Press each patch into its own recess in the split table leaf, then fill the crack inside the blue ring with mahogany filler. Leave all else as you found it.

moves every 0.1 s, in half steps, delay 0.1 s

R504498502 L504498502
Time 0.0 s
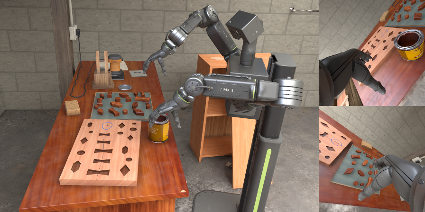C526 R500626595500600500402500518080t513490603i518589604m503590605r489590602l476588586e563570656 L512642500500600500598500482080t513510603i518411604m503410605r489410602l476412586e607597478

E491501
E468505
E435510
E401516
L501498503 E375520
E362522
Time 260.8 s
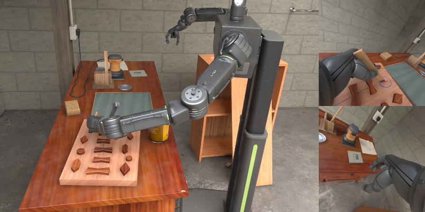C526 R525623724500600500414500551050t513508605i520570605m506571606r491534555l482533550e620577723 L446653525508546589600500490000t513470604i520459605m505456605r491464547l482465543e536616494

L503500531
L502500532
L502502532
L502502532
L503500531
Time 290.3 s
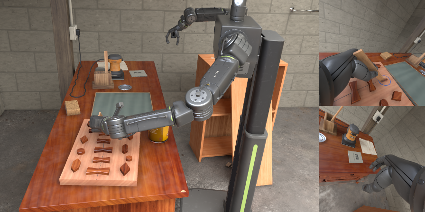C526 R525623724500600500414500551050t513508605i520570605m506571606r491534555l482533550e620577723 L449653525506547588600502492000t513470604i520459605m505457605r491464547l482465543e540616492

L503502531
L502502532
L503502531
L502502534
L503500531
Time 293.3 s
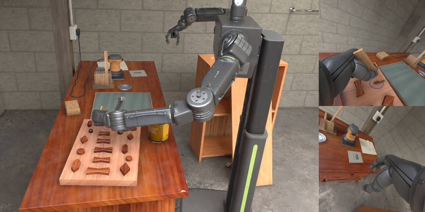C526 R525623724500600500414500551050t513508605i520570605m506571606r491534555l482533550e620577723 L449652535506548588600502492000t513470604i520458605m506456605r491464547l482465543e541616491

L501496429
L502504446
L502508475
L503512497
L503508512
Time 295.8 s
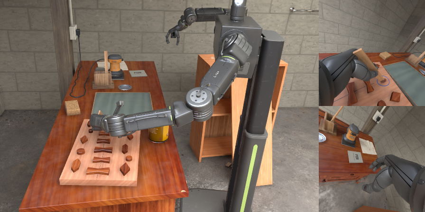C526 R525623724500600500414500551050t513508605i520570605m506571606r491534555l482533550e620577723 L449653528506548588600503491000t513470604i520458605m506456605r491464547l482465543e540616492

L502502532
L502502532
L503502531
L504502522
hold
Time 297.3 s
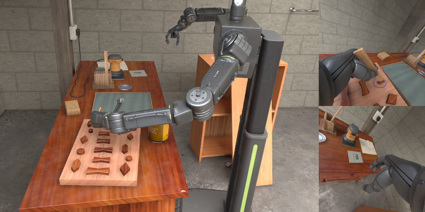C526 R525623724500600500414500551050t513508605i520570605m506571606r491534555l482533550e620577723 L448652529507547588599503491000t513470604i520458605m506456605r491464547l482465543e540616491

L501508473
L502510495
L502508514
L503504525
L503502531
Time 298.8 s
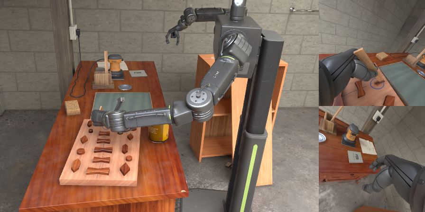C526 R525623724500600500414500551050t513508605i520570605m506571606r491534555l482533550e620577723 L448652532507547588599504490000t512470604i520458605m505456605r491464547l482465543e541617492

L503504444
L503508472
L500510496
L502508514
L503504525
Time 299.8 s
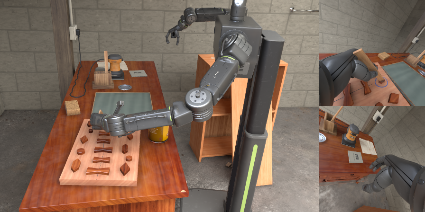C526 R525623724500600500414500551050t513508605i520570605m506571606r491534555l482533550e620577723 L448653530507547588599504491000t512470604i520458605m505456605r491464547l482465543e540617492

L504504533
L505502524
hold
L502502505
hold
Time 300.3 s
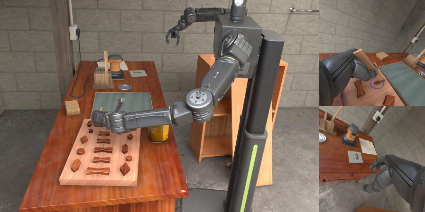C526 R525623724500600500414500551050t513508605i520570605m506571606r491534555l482533550e620577723 L449653535507547588599504491000t512470604i520458605m505456605r491464547l482465543e540617492

hold
L502494504497498499500
L503488501498496496500
L496488471
L491490436
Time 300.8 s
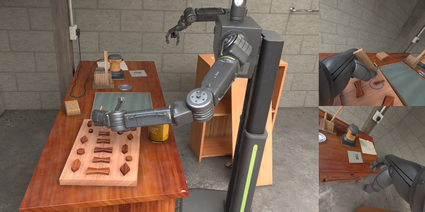C526 R525623724500600500414500551050t513508605i520570605m506571606r491534555l482533550e620577723 L448652535506547588600503492000t512470604i520458605m505456605r491464547l482465543e541617492

L492498429
L497504444e484492508
L499508474
L502512495498500501500
L502508514
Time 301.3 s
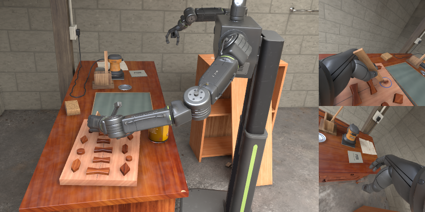C526 R525623723500600500414500551050t513508605i520570605m506571606r491534555l482533550e620577723 L447653524506547588600502492000t512470604i520458605m505456605r491464547l482465543e538615493

L503506525
L503504531
L502504532
L502504534
L502504534
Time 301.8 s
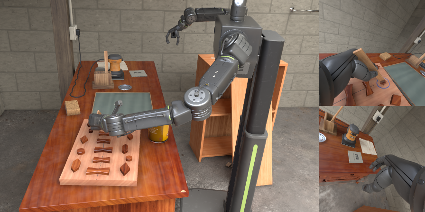C526 R525623724500600500414500551050t513508605i520570605m506571606r491534555l482533550e620577723 L447653529506547588600502492000t512470604i520458606m505456605r491464547l482465543e539616493

L502502534
L503502531
L503496525
L503490512
L502488475
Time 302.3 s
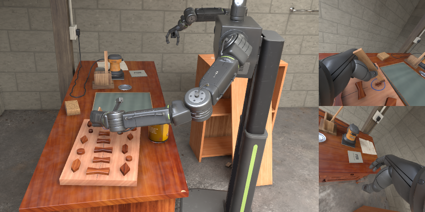C526 R525623724500600500414500551050t513508605i520570605m506571606r491534555l482533550e620577723 L447653534506547588600502492000t512470604i520458606m505456605r491464547l482465543e539617493

L500490438
L501496429
L503502444
L504510474
L503512497
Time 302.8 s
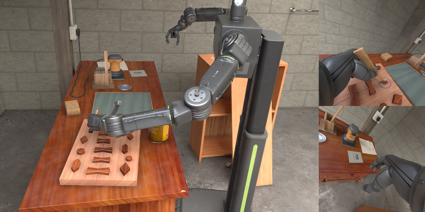C526 R525623723500600500414500551050t513508605i520570605m506571606r491534555l482533550e620577723 L447652524506547588600503492000t512469604i520458606m505456605r491464547l482465543e538616493

L502510514
L503506525
L503504530
L502504532e503498497
L502504532
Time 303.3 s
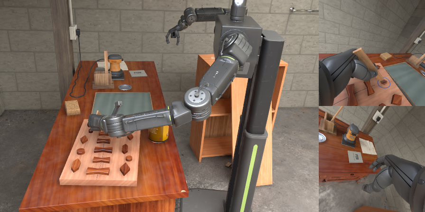C526 R525623724500600500414500551050t513508605i520570605m506571606r491534555l482533550e620577723 L447653528506547588600502492000t512469604i520458606m505456605r491464547l482465543e539617493

L502504534
L504502533
L503502531
L504502522
L502504514
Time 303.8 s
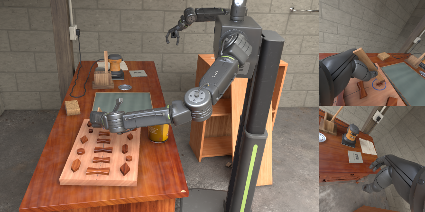C526 R525623724500600500414500551050t513508605i520570605m506571606r491534555l482533550e620577723 L447653534506547588600502492000t513469604i520458606m505456605r491464547l482465543e539617493

hold
hold
L503502501
hold
L503494503499502503500
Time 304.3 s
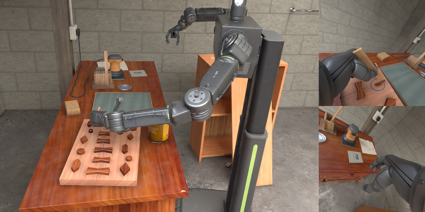C526 R525623724500600500414500551050t513508605i520570605m506571606r491534555l482533550e620577723 L447653535506547588600502492000t513469604i520458606m505456605r491464547l482465543e539617493

L504488498499502507500
L504486470
L502490437
L502496428
L503502444
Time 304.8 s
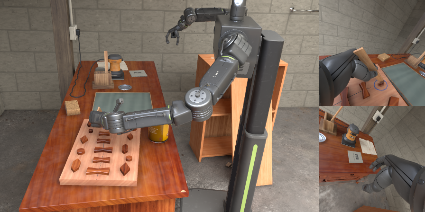C526 R525623724500600500414500551050t513508605i520570605m506571606r491534555l482533550e620577723 L447652529505547588599505491000t512469604i520458606m505456605r491464547l482465543e540616492

L501508473
L501512497
L502510514
L504506522
L503504530
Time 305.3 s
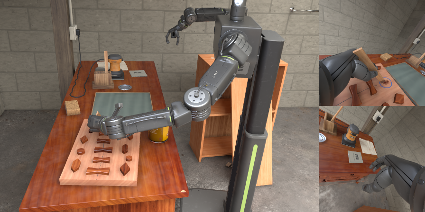C526 R525623724500600500414500551050t513508605i520570605m506571606r491534555l482533550e620577723 L447653525505547588599506491000t512469604i520458606m505456605r491464547l482465543e539617493

L502502532
L502502532
L502502532
L503502531e501498497
L503500530
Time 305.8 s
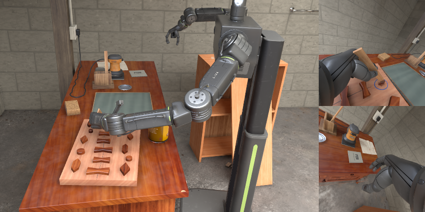C526 R525623724500600500414500551050t513508605i520570605m506571606r491534555l482533550e620577723 L447653531505547588599506491000t512469604i520458606m505456605r491464547l482465543e539618493

L504494522
L502488510
L502488475
L500490438
L502496428
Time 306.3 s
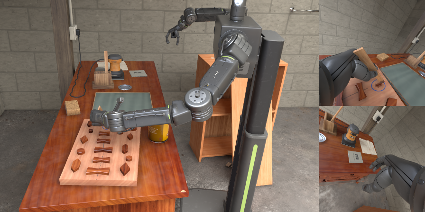C526 R525623724500600500414500551050t513508605i520570605m506571606r491534555l482533550e620577723 L447652532505547588599505491000t512469604i520458606m505456605r491464547l482465543e540617492

L503502444
L503508472
L503512497
L502510514t502484494m499508496
L503506525
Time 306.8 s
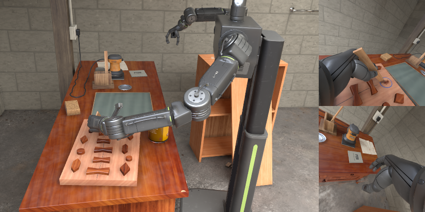C526 R525623723500600500414500551050t513508605i520570605m506571606r491534555l482533550e620577723 L447653524505547588599506491000t512469604i520458606m505456605r491464547l482465543e538617493

L503504530
L502502532
L502504532
L502504534
L504502533
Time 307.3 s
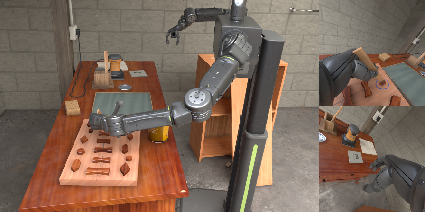C526 R525623724500600500414500551050t513508605i520570605m506571606r491534555l482533550e620577723 L447653530505547588599506492000t513470604i520458606m504456605r491464547l482465543e539618493

L503502531e501496497
L504502522
hold
hold
hold
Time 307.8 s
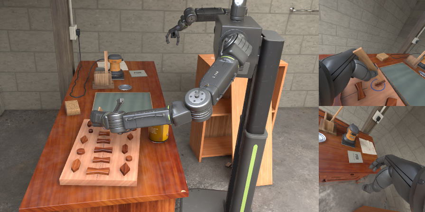C526 R525623724500600500414500551050t513508605i520570605m506571606r491534555l482533550e620577723 L447653535505547588599506491000t513470604i520457606m504456605r491464547l482465543e540617493

hold
L502496504
L501488506499500503500t499484494i498507497
L502476495
L505466473
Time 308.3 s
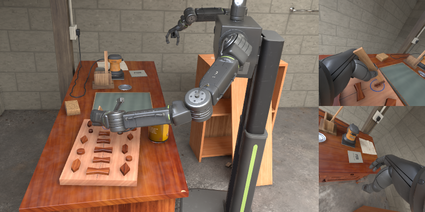C526 R525623724500600500414500551050t513508605i520570605m506571606r491534555l482533550e620577723 L447652535505547588599506491000t512470604i520458605m504457605r491464547l482465543e540617493

L506468431i499505498
L505478401
L504490417
L502496453
hold
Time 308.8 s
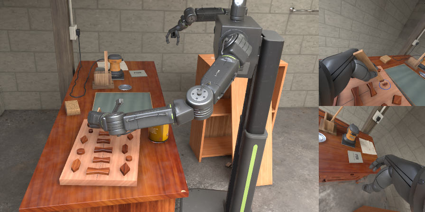C526 R525623723500600500414500551050t513508605i520570605m506571606r491534555l482533550e620577723 L448648521504547588599507491000t511470604i520459605m504456605r491464547l482465543e540614491

L502498499
hold
L503490501
L502456499
L502420499t502483494
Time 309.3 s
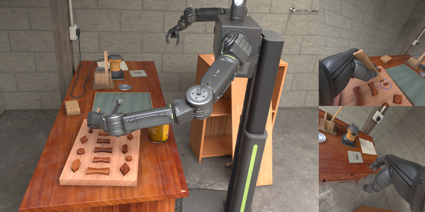C526 R525623724500600500414500551050t513508605i520570605m506571606r491534555l482533550e620577723 L447646520505547588599506491000t511470604i520459605m504456605r491464547l482465543e540613490

L502412499
L503428501e506466480
L503458501
hold
L502494499
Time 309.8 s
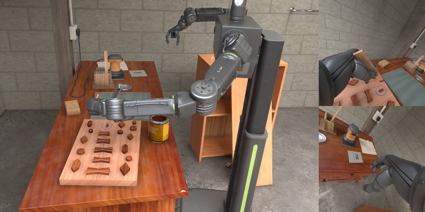C526 R525623724500600500414500551050t513508605i520570605m506571606r491534555l482533550e620577723 L447633520504547588599506491000t511470604i520459605m504456605r491464547l482465543e542607486

hold
hold
hold
B504495494
B510487484
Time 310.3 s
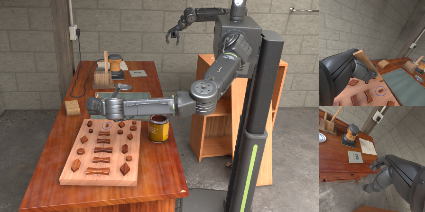C526 R525623724500600500414500551050t513508605i520570605m506571606r491534555l482533550e620577723 L447632520505547588599507491000t511470604i520459605m504456605r491464547l482465543e542607486

Lt503483493 B516477473
B522467463
B528459453
B532452445
B535447440
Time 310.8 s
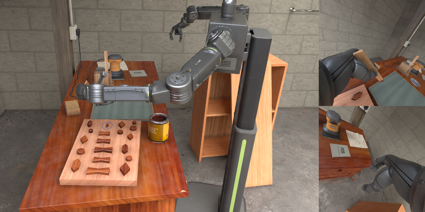C526 R532623749500600500421500561050t513508605i520570605m506571606r491534555l482533550e625577734 L429632557516547587597507479000t511470604i520459605m504456605r491464547l482465543e522607507

B536444437
B537444435
B536444436
B535447439
B532451444
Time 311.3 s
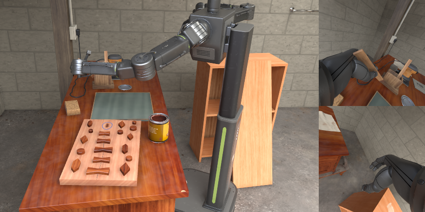C526 R553623792500600500437500578050t513508605i520570605m506571606r491534555l482533550e641577756 L409633629535547581590506457000t511470604i520459605m504456605r491464547l482465543e489607558

B529458451
B524465460
B518474470
B511484482
B504494493
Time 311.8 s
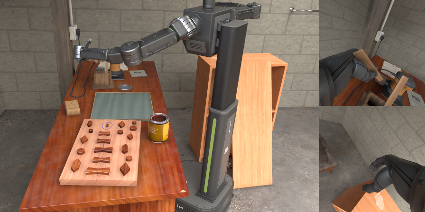C526 R572624818500600499450500586050t513508605i520570605m506571606r491534555l482533550e655577769 L406632678547547574583506444000t512470604i520459605m504456605r491464547l482465543e472607599

hold
hold
hold
hold
hold
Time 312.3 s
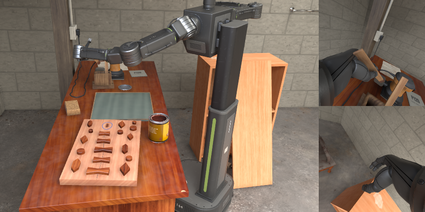C526 R573623818500600500450500587050t513508605i520570605m506571606r491534555l482533550e656577771 L405632678547547575582507444000t512470604i520459605m504456605r491464547l482465543e471607603

hold
hold
hold
hold
Li498506498
